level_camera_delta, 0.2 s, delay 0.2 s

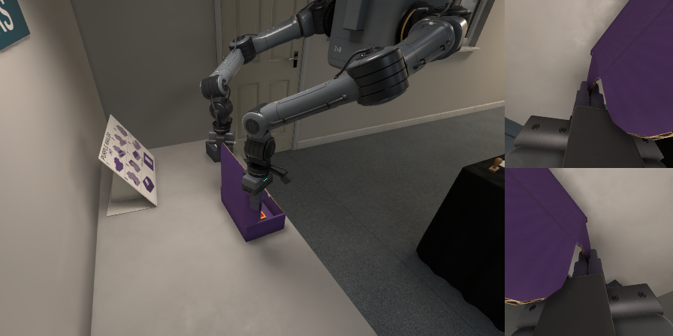R -113 566 933, -3 100 -1, -100 -3 5, 6. L 22 565 651, -3 100 -2, 59 3 80, 6. Base. Camera 760, 1 55 84, 100 -2 0

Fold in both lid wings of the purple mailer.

R521501494498552499494 L508500520502448501494 B500500500
